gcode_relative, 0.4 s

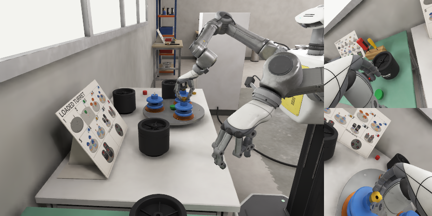R 605 -110 156, 0 1 -100, 99 -10 0, 22, tips 15 30 134, 25 69 135, 6 69 135, -11 46 60. L 502 549 235, 0 0 -100, -84 -54 0, 71, tips 12 -8 134, 26 -94 135, 7 -94 136, -11 -44 71. Base. Camera 651 1054 568, 6 -92 -38, -100 -6 0

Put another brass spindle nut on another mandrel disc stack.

T1 G91 G1 X1.6 Y0.1 Z-0.2 A-0.2 B0.3 C-46.4 S7.1
T1 M100 (thumb) -1.1 0.8 -0.4
T2 G91 G1 X0.1 Y0.3 Z-0.2 A0.0 B0.0 C0.0 S70.9
